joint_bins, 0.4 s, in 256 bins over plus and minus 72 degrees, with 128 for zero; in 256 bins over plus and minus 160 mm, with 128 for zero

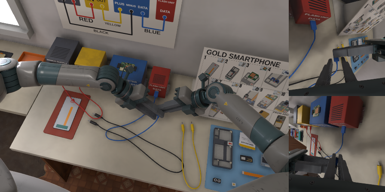R joints 63 58 -81 100 -66 52 -155, 566 -205 98, 0 71 -71, 0 -71 -71, 9. L joints 65 15 -86 98 -107 46 -101, 536 -196 101, 1 -71 -71, 0 -71 71, 30. Torso joints 735. Base. Camera 62 -233 985, 52 10 -85, 23 -97 2

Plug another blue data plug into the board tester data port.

128 128 128 128 128 128 128 0 128 128 128 128 128 128 128 0 128 128 128 128
